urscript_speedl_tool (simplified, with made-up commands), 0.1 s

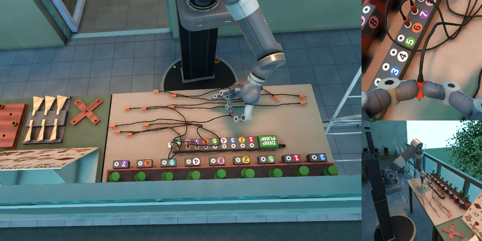R 154 897 428, -40 84 -38, -40 21 89, 3, tips 0 -16 158, 30 106 171, 0 11 160, -30 109 169. Base. Camera 1009, -6 91 41, 100 7 0

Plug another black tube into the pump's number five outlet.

speedl(in_tool([0.103, -0.039, 0.023, 0.15, 0.57, -0.35]), a=5)
rq_move(255)
set_thumb([0.000, 0.010, -0.005])
set_index([0.000, -0.015, 0.006])
set_middle([0.000, 0.000, 0.000])
set_ring([0.000, 0.000, 0.000])
set_base([0.000, 0.000, 0.00])
